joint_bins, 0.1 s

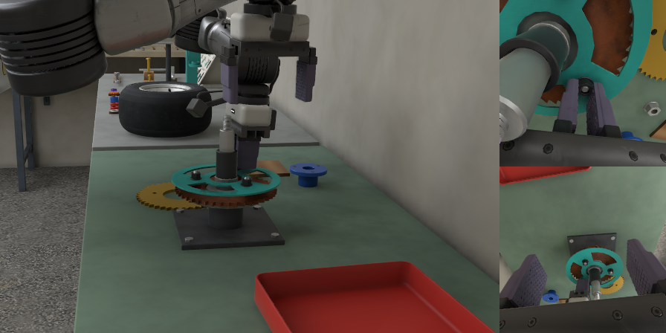R joints 81 58 -67 104 89 -106 -58, 505 -334 272, 0 0 -100, -97 -23 0, 94. L joints 81 4 -93 82 85 -85 -85, 489 -89 111, -7 -2 -100, -27 96 0, 14. Torso joints 372. Base. Camera 419 -1238 418, 7 96 -27, 100 -6 3

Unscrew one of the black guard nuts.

128 128 128 128 128 128 128 255 128 130 128 133 126 131 173 19 128 128 128 128
